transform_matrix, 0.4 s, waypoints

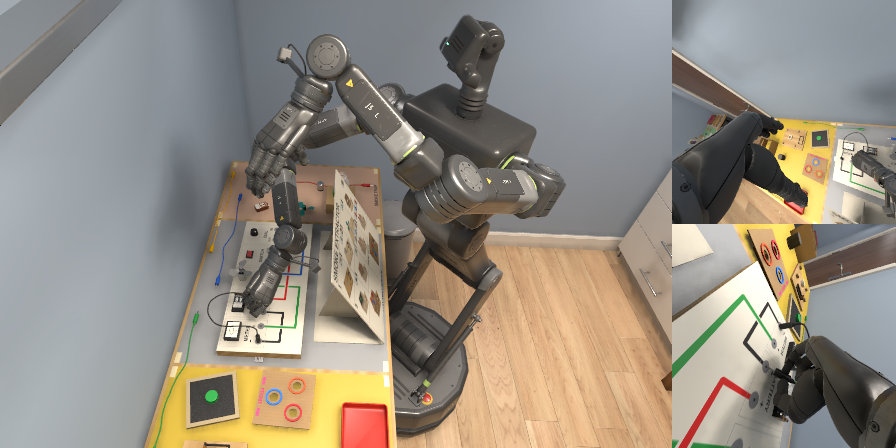R 536 -185 42, 41 -37 -84, 73 68 6, 1, tips 18 34 106, 19 56 108, 7 45 63, -10 43 56, -22 41 51. L 502 -60 577, 0 0 -100, -100 0 0, 96, tips 15 12 123, 21 -106 124, 4 -106 125, -13 -107 122, -28 -104 102. Base. Camera 881 507 1118, -48 -52 -70, -75 66 4
right matrix: -0.545 0.734 0.405 0.536 0.639 0.676 -0.366 -0.185 -0.543 0.059 -0.838 0.042; gripper: 0.001; thumb: 0.018 0.034 0.106; index: 0.019 0.056 0.108; middle: 0.007 0.045 0.063; ring: -0.010 0.043 0.056; little: -0.022 0.041 0.051
left matrix: 0.001 -1.000 -0.001 0.502 -1.000 -0.001 0.003 -0.060 -0.003 0.001 -1.000 0.577; gripper: 0.096; thumb: 0.015 0.012 0.123; index: 0.021 -0.106 0.124; middle: 0.004 -0.106 0.125; ring: -0.013 -0.107 0.122; little: -0.028 -0.104 0.102
base: 0.000 0.000 0.000

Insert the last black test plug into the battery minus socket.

right matrix: -0.530 0.735 0.424 0.529 0.627 0.676 -0.388 -0.181 -0.572 0.060 -0.818 0.040; gripper: 0.000; thumb: 0.019 0.041 0.103; index: 0.021 0.048 0.103; little: -0.021 0.041 0.051
left matrix: 0.001 -1.000 0.000 0.501 -1.000 -0.001 0.003 -0.060 -0.003 0.000 -1.000 0.577
